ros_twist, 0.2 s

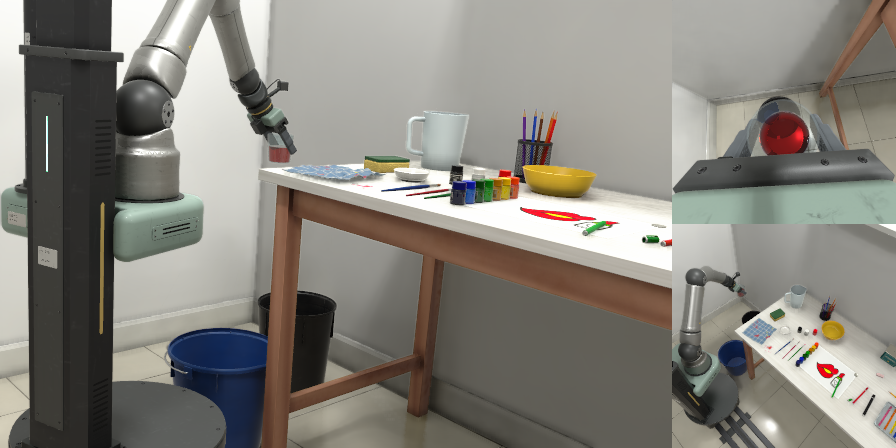R 690 85 748, 56 -23 -79, -39 -92 0, 70. Base. Camera -1024 -971 974, 87 45 -21, 47 -88 8

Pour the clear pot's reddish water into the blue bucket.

twist: {linear: {x: -0.027, y: -0.001, z: -0.025}, angular: {x: 0.00, y: 0.00, z: -0.11}}
gripper: {position: 0.067}
cmd_vel: {linear: {x: 0.000, y: 0.000}, angular: {z: 0.00}}
